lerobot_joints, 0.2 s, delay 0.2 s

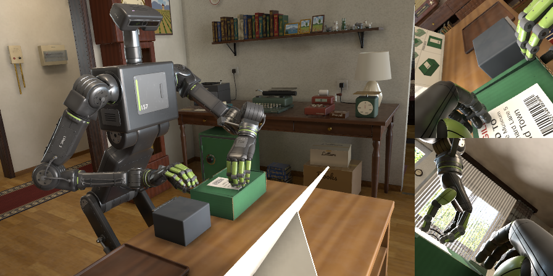R joints -23 30 -32 122 82 38 -72, 387 -151 78, 88 8 -48, 47 3 88, 20, tips 15 29 125, 21 65 125, 4 64 125, -12 66 121, -28 67 110. L joints 52 7 -48 77 63 -77 -32, 503 -64 89, 0 -2 -100, -17 99 -2, 28, tips 9 -25 125, 21 -67 125, 4 -69 126, -13 -67 122, -27 -70 109. Torso joints 420. Base. Camera 1059 -903 490, -60 76 -25, 79 60 -7
{"right_j1.pos": -23.0, "right_j2.pos": 30.3, "right_j3.pos": -31.8, "right_j4.pos": 122.1, "right_j5.pos": 82.0, "right_j6.pos": 38.3, "right_j7.pos": -72.1, "right_grip.pos": 21, "right_thumb_x.pos": 15.0, "right_thumb_y.pos": 29.2, "right_thumb_z.pos": 124.7, "right_index_x.pos": 20.6, "right_index_y.pos": 64.8, "right_index_z.pos": 125.3, "right_middle_x.pos": 3.8, "right_middle_y.pos": 64.2, "right_middle_z.pos": 125.4, "right_ring_x.pos": -12.4, "right_ring_y.pos": 65.5, "right_ring_z.pos": 121.3, "right_little_x.pos": -27.7, "right_little_y.pos": 66.9, "right_little_z.pos": 109.6, "left_j1.pos": 52.3, "left_j2.pos": 7.0, "left_j3.pos": -47.8, "left_j4.pos": 77.0, "left_j5.pos": 63.1, "left_j6.pos": -76.9, "left_j7.pos": -32.3, "left_grip.pos": 30, "left_thumb_x.pos": 8.9, "left_thumb_y.pos": -24.5, "left_thumb_z.pos": 124.7, "left_index_x.pos": 20.6, "left_index_y.pos": -67.2, "left_index_z.pos": 125.4, "left_middle_x.pos": 3.6, "left_middle_y.pos": -68.9, "left_middle_z.pos": 126.4, "left_ring_x.pos": -12.6, "left_ring_y.pos": -67.4, "left_ring_z.pos": 121.7, "left_little_x.pos": -27.5, "left_little_y.pos": -69.9, "left_little_z.pos": 109.3, "t1.pos": 419.7, "forward.pos": 0.0, "left.pos": 0.0, "turn_left.pos": 0.0}

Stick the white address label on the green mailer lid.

{"right_j1.pos": -22.6, "right_j2.pos": 30.2, "right_j3.pos": -31.8, "right_j4.pos": 121.7, "right_j5.pos": 82.0, "right_j6.pos": 38.2, "right_j7.pos": -71.9, "right_grip.pos": 22, "right_thumb_x.pos": 15.0, "right_thumb_y.pos": 28.7, "right_thumb_z.pos": 124.9, "right_index_x.pos": 20.5, "right_index_y.pos": 64.7, "right_index_z.pos": 125.5, "right_middle_x.pos": 3.9, "right_middle_y.pos": 64.2, "right_middle_z.pos": 125.0, "right_ring_x.pos": -12.4, "right_ring_y.pos": 65.1, "right_ring_z.pos": 121.4, "right_little_x.pos": -27.8, "right_little_y.pos": 67.0, "right_little_z.pos": 109.6, "left_j1.pos": 47.9, "left_j2.pos": 9.6, "left_j3.pos": -49.0, "left_j4.pos": 86.9, "left_j5.pos": 61.1, "left_j6.pos": -78.1, "left_j7.pos": -26.3, "left_grip.pos": 36, "left_thumb_x.pos": 18.2, "left_thumb_y.pos": -18.5, "left_thumb_z.pos": 125.9, "left_index_x.pos": 20.6, "left_index_y.pos": -67.1, "left_index_z.pos": 125.4, "left_middle_x.pos": 4.0, "left_middle_y.pos": -69.0, "left_middle_z.pos": 126.3, "left_ring_x.pos": -12.6, "left_ring_y.pos": -67.4, "left_ring_z.pos": 121.7, "left_little_x.pos": -27.5, "left_little_y.pos": -69.6, "left_little_z.pos": 109.4, "t1.pos": 419.4, "forward.pos": 0.0, "left.pos": 0.0, "turn_left.pos": 0.0}
